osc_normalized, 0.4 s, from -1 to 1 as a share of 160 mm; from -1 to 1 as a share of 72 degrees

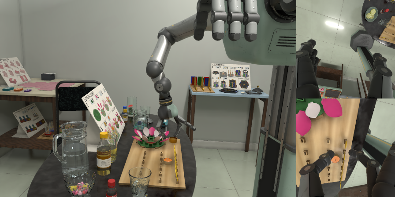R 269 -265 112, -22 3 -98, -98 0 22, 33, tips 0 -36 145, 23 101 130, 0 14 146, -23 103 129. L 376 414 550, 0 0 -100, 0 -100 0, 126, tips 0 76 145, 23 -74 147, 0 -74 147, -23 -74 147. Base. Camera 537 823 530, -14 -97 -22, -99 13 3

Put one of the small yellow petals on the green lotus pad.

[-0.048, 0.046, -0.117, -0.024, 0.028, -0.133, 0.48, 0.000, 0.000, 0.000, 0.000, 0.000, 0.000, 0.000, 0.000, 0.000, 0.000, 0.000, 0.000, 0.000, 0.000, 0.000, 0.000, 0.000, 0.000, -1.00, 0.000, 0.000, 0.000, 0.000, 0.000, 0.000, 0.000, 0.000, 0.000, 0.000, 0.000, 0.000, 0.000, 0.000, 0.000]
